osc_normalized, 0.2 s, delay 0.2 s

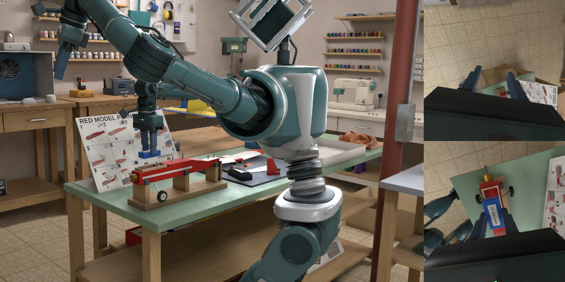R 468 28 192, -3 -2 -100, 94 -34 -2, 33. L 485 414 465, 35 7 -94, 69 -70 21, 56. Base. Camera -328 1275 517, 41 -89 -19, -91 -42 2

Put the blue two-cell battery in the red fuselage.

[0.000, 0.002, -0.008, 0.000, 0.000, 0.000, 1.00, 0.000, 0.000, 0.000, 0.000, 0.000, 0.000, -0.01, 0.000, 0.000, 0.000]
